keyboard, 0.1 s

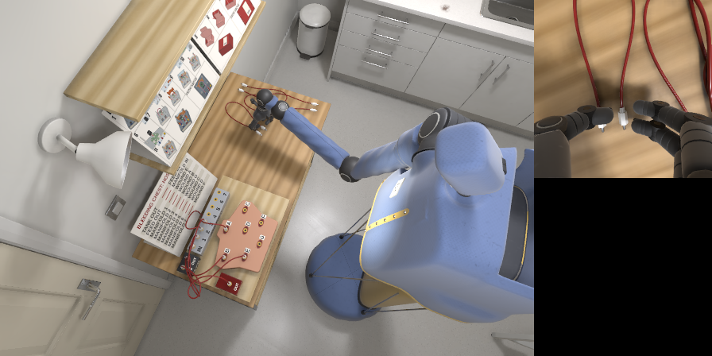R -37 1591 959, -7 100 6, 76 2 65, 26, tips 0 -25 159, 15 24 160, -15 24 160. Base. Camera 2438, 0 93 38, 100 0 0

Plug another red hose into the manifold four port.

> f2 w1
